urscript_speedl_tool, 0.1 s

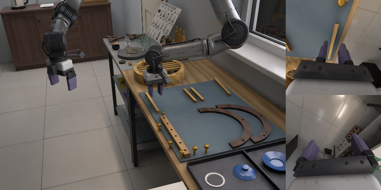R -341 471 1023, 0 100 0, 83 0 -56, 94. L 32 574 1119, 0 100 0, -96 0 -29, 32. Base. Camera 669, -2 46 89, 100 4 0

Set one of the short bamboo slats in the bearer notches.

speedl(in_tool([0.000, 0.000, 0.000, 0.00, 0.00, 0.00]), a=5) # right
rq_move(0) # right
speedl(in_tool([0.000, 0.000, 0.000, 0.00, 0.00, 0.00]), a=5) # left
rq_move(168) # left
set_base([0.000, 0.000, 0.00])
